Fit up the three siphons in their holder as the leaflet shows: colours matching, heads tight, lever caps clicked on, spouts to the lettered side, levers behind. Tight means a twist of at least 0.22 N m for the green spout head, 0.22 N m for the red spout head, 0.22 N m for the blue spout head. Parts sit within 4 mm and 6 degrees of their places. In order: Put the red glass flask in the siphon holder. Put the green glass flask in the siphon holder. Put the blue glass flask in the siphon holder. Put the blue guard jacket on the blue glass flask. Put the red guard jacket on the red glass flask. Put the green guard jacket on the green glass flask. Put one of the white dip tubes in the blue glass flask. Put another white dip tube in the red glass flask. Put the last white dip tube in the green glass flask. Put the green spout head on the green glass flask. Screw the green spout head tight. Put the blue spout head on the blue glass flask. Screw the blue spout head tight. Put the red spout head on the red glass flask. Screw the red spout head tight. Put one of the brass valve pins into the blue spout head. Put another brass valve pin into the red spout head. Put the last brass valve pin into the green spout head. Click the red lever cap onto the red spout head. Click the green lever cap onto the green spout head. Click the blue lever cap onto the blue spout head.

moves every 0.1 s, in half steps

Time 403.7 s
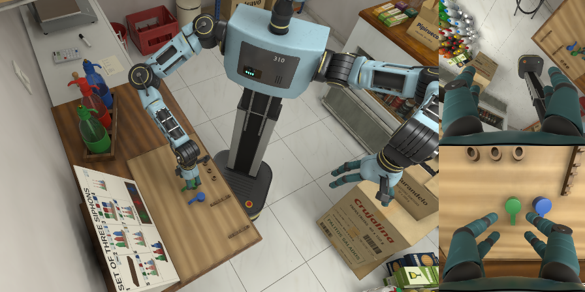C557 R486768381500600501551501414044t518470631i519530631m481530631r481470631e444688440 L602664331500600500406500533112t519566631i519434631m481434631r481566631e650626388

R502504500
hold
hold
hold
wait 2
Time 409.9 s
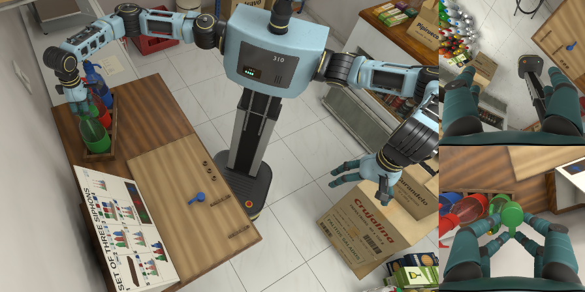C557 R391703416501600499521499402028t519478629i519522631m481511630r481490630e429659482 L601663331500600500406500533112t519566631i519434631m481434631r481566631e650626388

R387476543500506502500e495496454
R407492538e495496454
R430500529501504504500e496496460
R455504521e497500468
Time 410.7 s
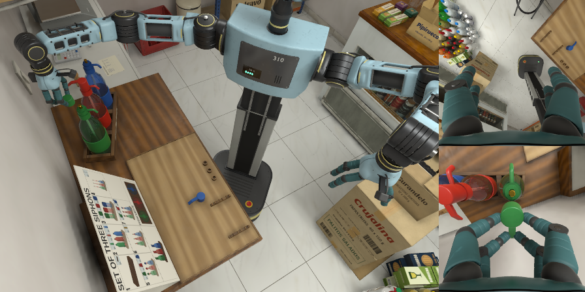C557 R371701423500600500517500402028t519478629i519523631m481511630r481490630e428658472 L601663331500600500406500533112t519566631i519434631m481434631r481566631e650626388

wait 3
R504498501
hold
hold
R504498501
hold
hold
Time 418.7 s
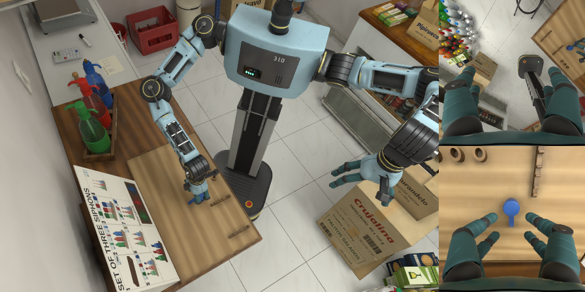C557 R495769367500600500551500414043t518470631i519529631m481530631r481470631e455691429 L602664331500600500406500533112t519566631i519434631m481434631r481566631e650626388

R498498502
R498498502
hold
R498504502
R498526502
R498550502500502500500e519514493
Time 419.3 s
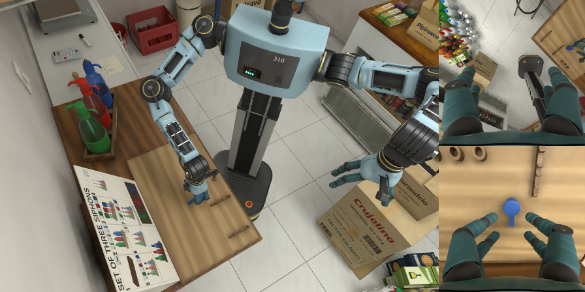C557 R495769367500600500551500414043t518470631i519529631m481530631r481470631e456691429 L602664331500600500406500533112t519566631i519434631m481434631r481566631e650626388

R498562502
R498560502t500505500i500496500m500495500r500505500
R499544504
R500524502t500505500i500496500m500495500
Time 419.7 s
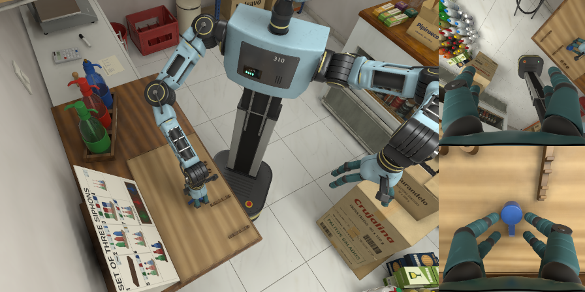C557 R494779367500600500551500414037t518473631i519527631m481527631r481473631e459694428 L602664331500600500406500533112t519566631i519434631m481434631r481566631e650626388

Rt500505500i500496500m500495500r500504500
Rt500505500i500496500m500495500r500504500
Rt500499500i500501500m500495500r500504500
Rt500499500m500495500r500504500
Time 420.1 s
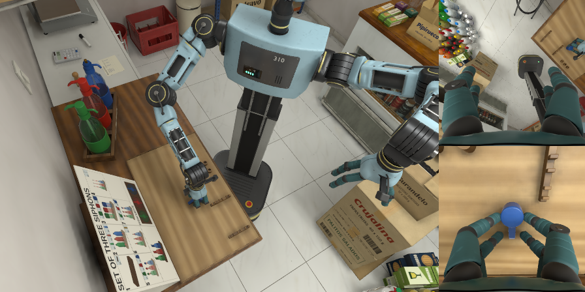C557 R494781367500600500551500414033t518476631i519525631m481521631r481477631e460695428 L602664331500600500406500533112t519566631i519434631m481434631r481566631e650626388

Rm500495500r500504500
Rm500495500r500504500
Rm500495500r500504500
Rm500495500r500504500
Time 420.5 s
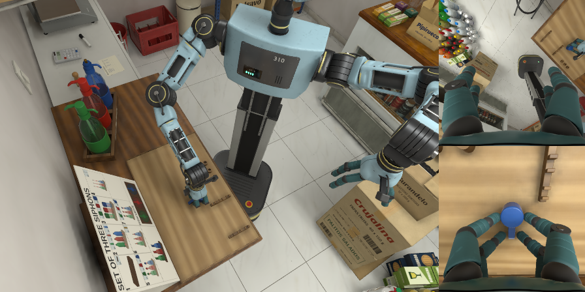C557 R495781367500600500551500414035t518475631i519526631m481516631r481482631e460695428 L602664331500600500406500533112t519566631i519434631m481434631r481566631e650626388

Rm500495500r500504500
Rm500495500r500504500
Rm500495500r500504500
Rt500501500m500499500r500501500
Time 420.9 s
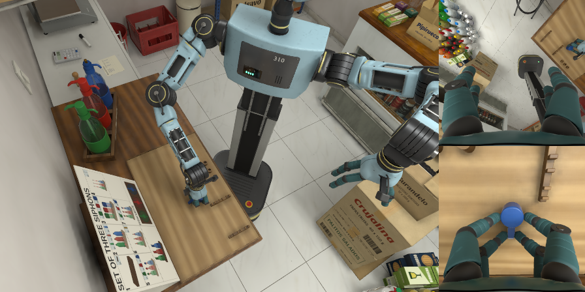C557 R495781367500600500551500414035t518475631i519526631m481511631r481485631e460695428 L602664331500600500406500533112t519566631i519434631m481434631r481566631e650626388

Rt500513496i500482495m500484492r500516493
Rt500523491i500466486m500469480r500531482
Rt500529486i500458476m500461469r500540471
hold
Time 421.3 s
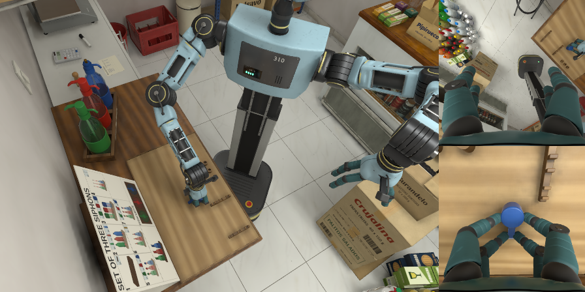C557 R494781367500600500551500414029t518479630i519524630m481509630r481488630e460695428 L602664331500600500406500533112t519566631i519434631m481434631r481566631e650626388

Rr500538472
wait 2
R491482509500502500500
R479464521
R456448541
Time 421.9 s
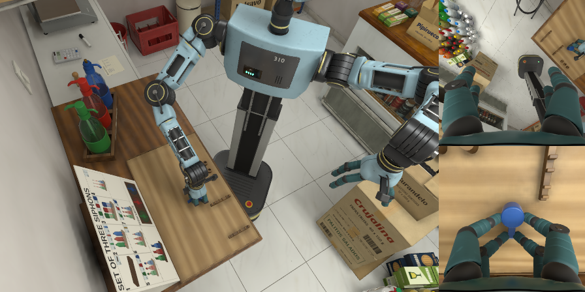C557 R494778368500600500550500413028t518479630i519524630m481509630r481488630e458694429 L602664330500600501406500533112t519566631i519434631m481434631r481566631e650626388

R432438561500502500500
R416430573500504500500
R409424580
R409420580502504500500
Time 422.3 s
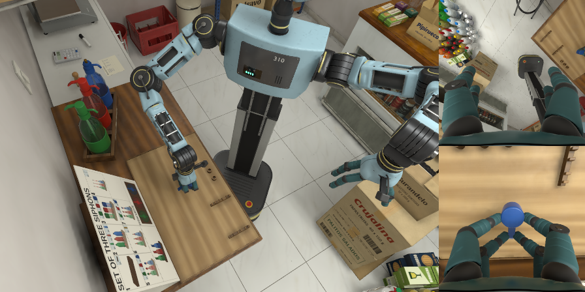C557 R482768378500600499549499413028t518479630i519524630m481509630r481488630e444688441 L602664331500600501406500533112t519566631i519434631m481434631r481566631e650626388

R409418580502506500500e431438589
R409418580
R411418580502506500500
R411418582502506500500
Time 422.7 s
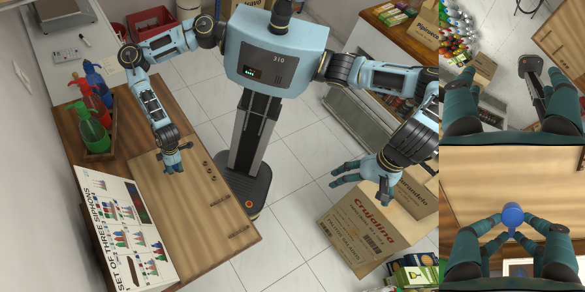C557 R467755390500600499546499411028t518479630i519524630m481509630r481488630e433678457 L602664331500600501406500533112t519566631i519434631m481434631r481566631e650626388

R411416582502508500500
R409418582502508502500
R409418580502510500500
R409418580502510500500
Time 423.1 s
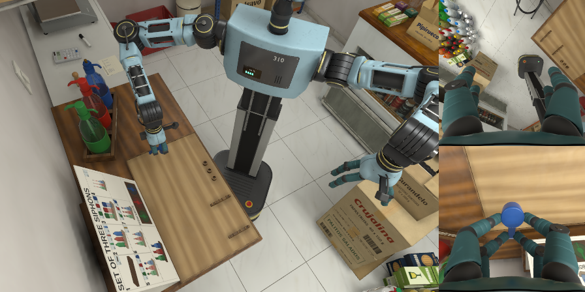C557 R453741403500600499542499409028t518479630i519524630m481509630r481488630e429667475 L602663331500600501406500533112t519566631i519434631m481434631r481566631e650626388

R409418580502510500500
R409420582502510500500
R410422584502510500500
R407422583502510500500t501526488i500458475r500537473
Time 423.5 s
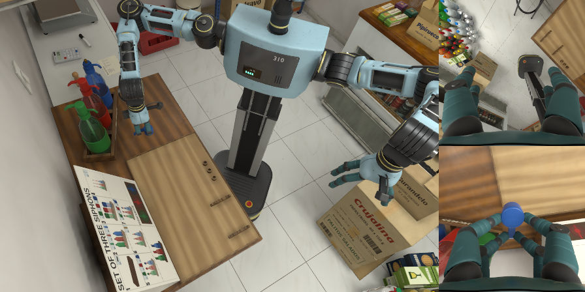C557 R438728416500600499537499407028t518479630i519524630m481509630r481488630e431658492 L601664331500600501406500533112t519566631i519434631m481434631r481566631e650626388

R407424583502510502500
R406426585502510500500
R406428585502512500500e534476566
R406430587502512500500e533482558
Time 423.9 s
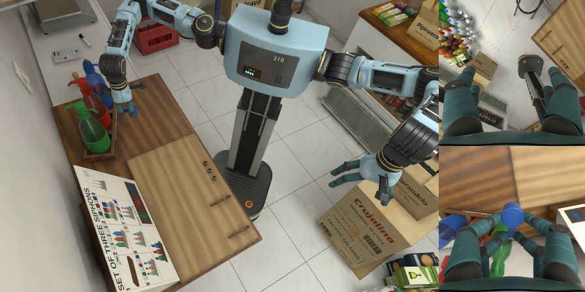C557 R423716429500600499532499405028t519479630i519524630m481509630r481488630e437651504 L601664331500600500406500533112t519566631i519434631m481434631r481566631e650626388

R404432587502510502500e530490548
R404434587500510502500
R402438588500510500500
R400442590500508500500
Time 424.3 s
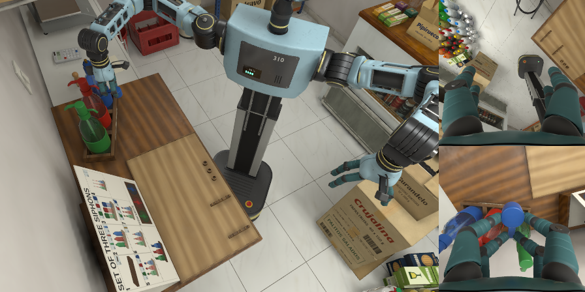C557 R407706443500600499526499403028t519479630i519524630m481509630r481488630e442650512 L601663331500600500406500533112t519566631i519434631m481434631r481566631e650626388

R401448592502508500500
R399454592502508502500
R397460594
R395468595500506502500
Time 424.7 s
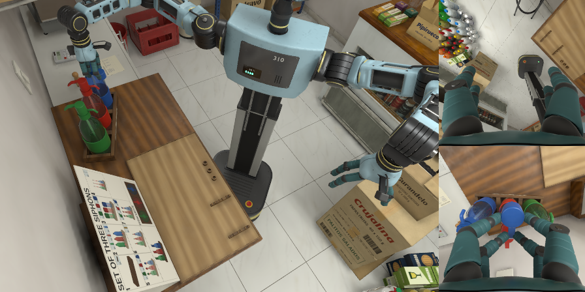C557 R390698457501600499522499402028t519479630i519524630m481509630r481488630e443649513 L601663331500600500406500533112t519566631i519434631m481434631r481566631e649626388

R395476597500506502500
R395490597502506502500
R397504592
R408520585502504502500
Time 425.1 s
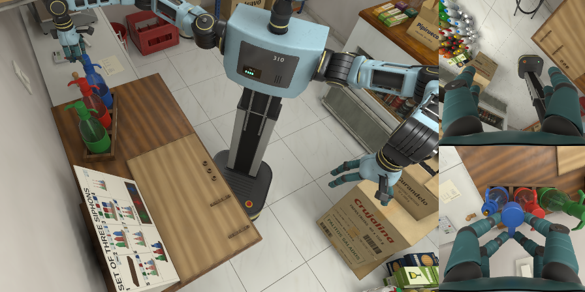C557 R373696473501600499519499402028t519479630i519524630m481509630r481488630e440649509 L601663331500600500406500533112t519566631i519434631m481434631r481566631e649626388

R420528573
R440530558
R458526543503502504500
R478516526
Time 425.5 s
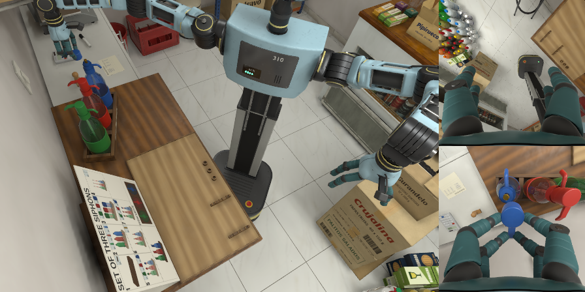C557 R362700482501600499518499402028t519479630i519524630m481509630r481488630e435652501 L601663331500600500406500533112t519566631i519434631m481434631r481566631e650626388

R490508514
hold
hold
R502498502
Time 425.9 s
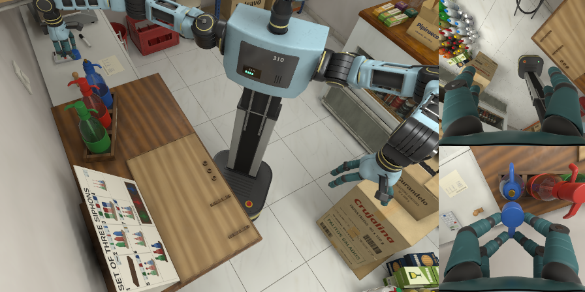C557 R360701484500600500517500402028t519479630i519524630m481509630r481488630e435652500 L601663331500600500406500533112t519566631i519434631m481434631r481566631e650626388

hold
R513500504498496502500
R533504507495492505500
R546514511493488505500
R546530511492490503500
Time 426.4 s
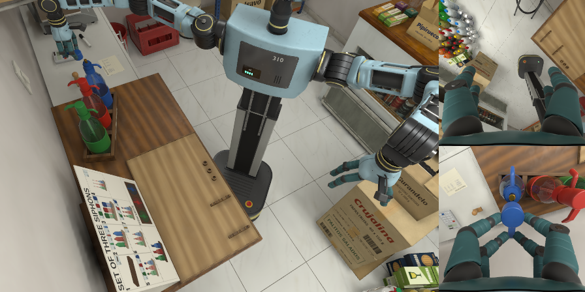C557 R363702485498600499521499402028t519479630i519524630m481509630r481488630e438650506 L601663331500600500406500533112t519566631i519434631m481434631r481566631e650626388

R536538509494492501500
R521538503
R508530501
Rt500526489i500458474m500462471
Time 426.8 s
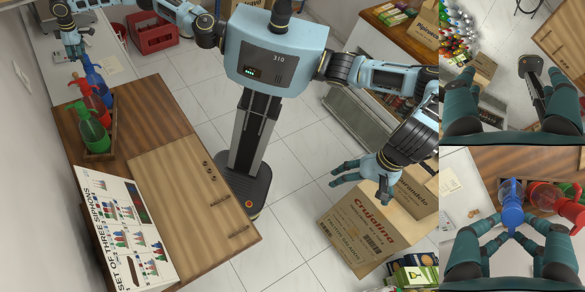C557 R367708486497600496524497403028t519479630i519524630m481509630r481488630e441650511 L602663331500600500406500533112t519566631i519434631m481434631r481566631e649626388

hold
hold
hold
hold
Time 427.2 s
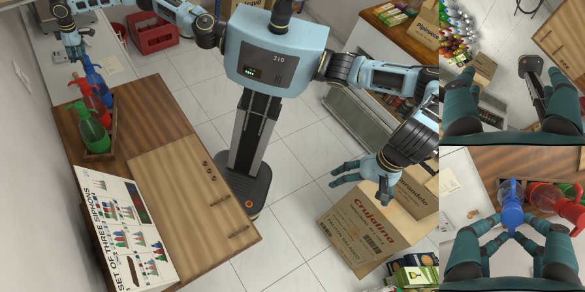C557 R367709485498600496525497403028t519479630i519523630m481509630r481488630e441650511 L602664331500600500406500533112t519566631i519434631m481434631r481566631e649626388

hold
hold
R502504502t500524490i500461477m500465474r500535477
R502510502t500518494i501468484m500471482r501528484
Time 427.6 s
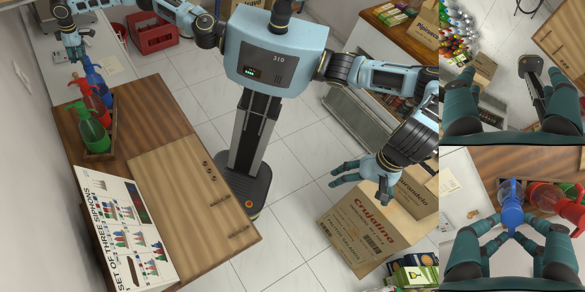C557 R367710485498600496524497403028t518479630i519523630m481509630r481488630e441650511 L601663331500600500406500533112t519566631i519434631m481434631r481566631e649626388

R502514502r501527485
R500514502m501472482
R500514502t500521492i501465482m500468479r500531481
R500512502t500524490i500462478m500465475r500535477
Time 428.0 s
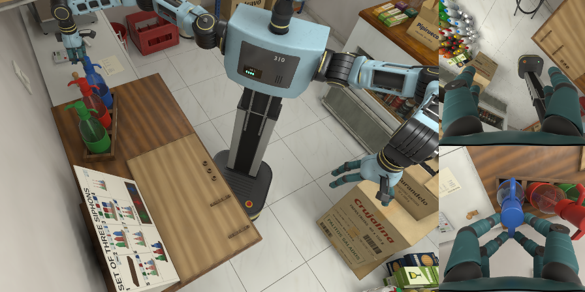C557 R367711485498600496524497403029t518479630i519523630m481509630r481488630e441650511 L602664331500600500406500533112t519566631i519434631m481434631r481566631e649626388

R500500502t500526488i500458474m500462471r500537473
R499492504
R499490504
hold
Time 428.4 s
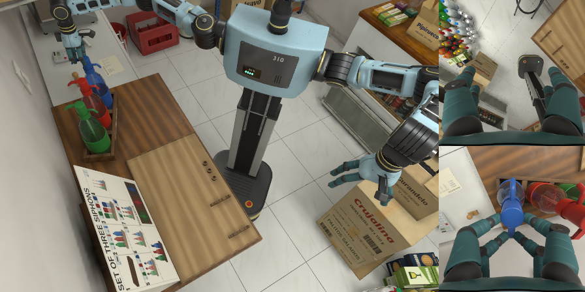C557 R367711486498600496524497403028t518479630i519523630m481509630r481488630e441650511 L601663331500600500406500533112t519566631i519434631m481434631r481566631e649626388

hold
hold
hold
Rt500514495i500476490m500478488r500521489
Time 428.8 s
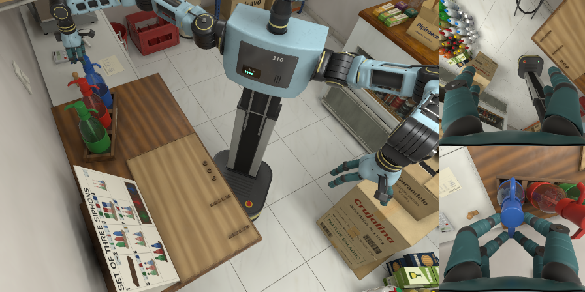C557 R367710486498600496524497403028t518479630i519523630m481509630r481488630e441650511 L601663331500600500406500533112t519566631i519434631m481434631r481566631e650626388

R504494499t500501500i500501500m500499500r500499500
R504496501t500498500i500502500m500502500r500498500
Rt500496500i500504500m500504500r500496500
R504496501t500492500i500507500m500514499r500486500
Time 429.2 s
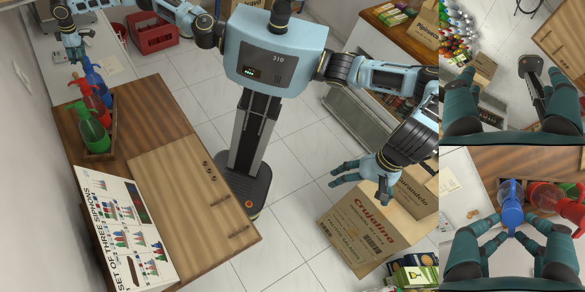C557 R367710486498600496524497403036t518475630i519527630m481513631r481484630e441650511 L601663331500600500406500533112t519566631i519434631m481434631r481566631e650626388

R507490503t500491500i500508500m500519499r500486500
R513472508502500502500t501497501i500504501m500514500e508500513
R529454516506500501500i500498500r500495500
R560448533506500501500i500496500
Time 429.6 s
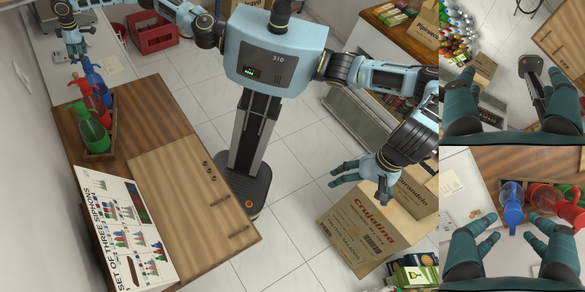C557 R369706487497600498524499403045t519470631i519531631m481529631r481472631e443650513 L601663331500600500406500533112t519566631i519434631m481434631r481566631e649626388

R589452551t500501500i500497500
R609458564
R618462569
R611466564
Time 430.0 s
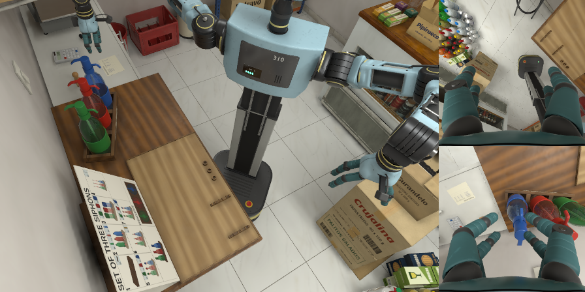C557 R385699497495600499524500403042t519471631i519529631m481529631r481471631e456646526 L602663331500600500406500533112t519566631i519434631m481434631r481566631e650626388

R599470556
R580476545
R562482535
R540490522
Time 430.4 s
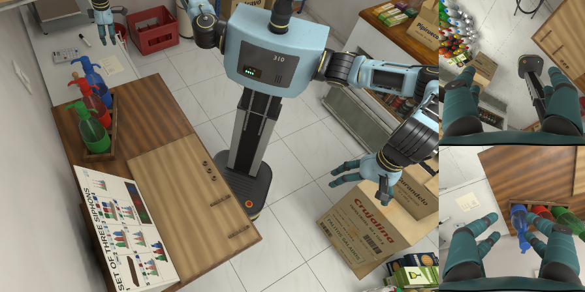C557 R398695504496600499524500403042t519471631i519529631m481529631r481471631e469644534 L602663331500600500406500533112t519566631i519434631m481434631r481566631e649626388

hold
hold
hold
hold
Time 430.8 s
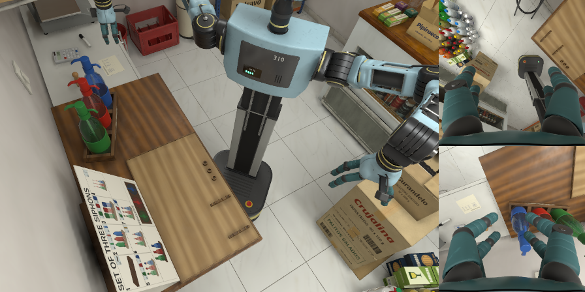C557 R399695504497600499524500403042t519471631i519529631m481529631r481471631e472644535 L601663331500600500406500533112t519566631i519434631m481434631r481566631e649626388

hold
hold
R502498502
R504498501
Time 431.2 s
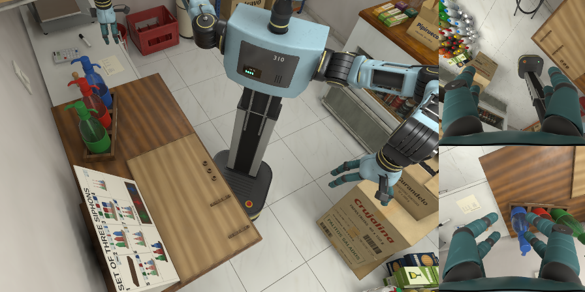C557 R399695504497600499524500403042t519471631i519529631m481529631r481471631e472644535 L601663331500600500406500533112t519566631i519434631m481434631r481566631e649626388

hold
hold
hold
hold
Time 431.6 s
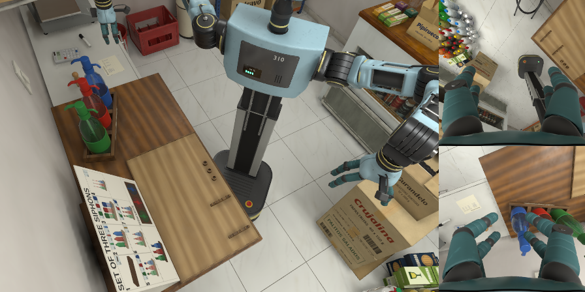C557 R400695504497600499524500403042t519471631i519529631m481529631r481471631e472644535 L601663331500600500406500533112t519566631i519434631m481434631r481566631e649626388

done
